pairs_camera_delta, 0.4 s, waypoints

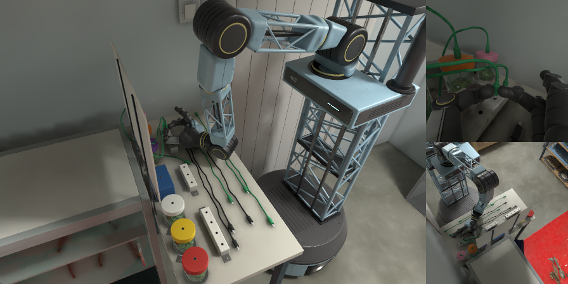R -192 -59 1219, -85 -26 47, 52 -61 60, 5, tips 0 -17 158, 30 95 177, 0 11 160, -30 94 176. Camera 1678, 1 -74 -67

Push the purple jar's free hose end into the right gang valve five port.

position x=+0 y=+5 z=+5 rotation rx=-0.1 ry=+0.0 rz=+0.0 grip=-5 thumb thumb_x=+0 thumb_y=+8 thumb_z=-4 index index_x=+0 index_y=+0 index_z=+0 middle middle_x=+0 middle_y=-14 middle_z=-8 ring ring_x=+0 ring_y=+0 ring_z=+0
